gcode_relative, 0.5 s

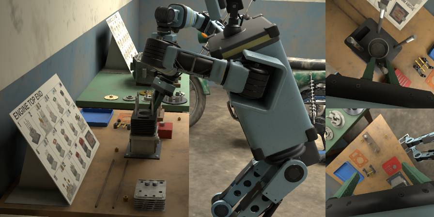R 389 -328 317, 1 0 -100, -90 43 -1, 110. L 411 -38 175, 40 23 -89, 50 -87 0, 24. Base. Camera 292 1693 760, 4 -95 -32, -100 -6 3

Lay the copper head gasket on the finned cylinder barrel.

T1 G91 G1 X38.0 Y-8.8 Z-55.7 A0.0 B0.1 C-35.0 S109.8
T2 G91 G1 X-0.7 Y7.0 Z101.9 A-0.2 B0.3 C0.0 S24.1
